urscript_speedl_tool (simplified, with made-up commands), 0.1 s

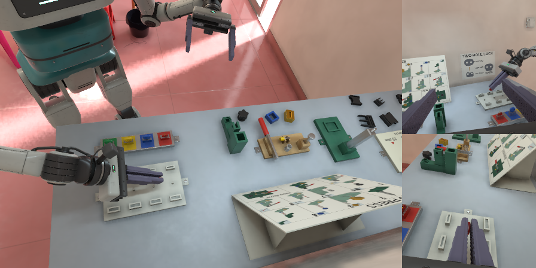R -22 674 235, 76 63 17, 22 -1 -97, 6. L 108 512 598, -3 7 -100, -100 -7 3, 128. Base. Camera 1538, 13 86 50, 99 -15 0

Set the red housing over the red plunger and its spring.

right: speedl(in_tool([0.030, -0.210, 0.043, 0.00, 0.00, 0.00]), a=5)
right: rq_move(255)
left: speedl(in_tool([0.000, 0.000, 0.000, 0.00, 0.00, 0.00]), a=5)
left: rq_move(0)
set_base([0.000, 0.000, 0.00])
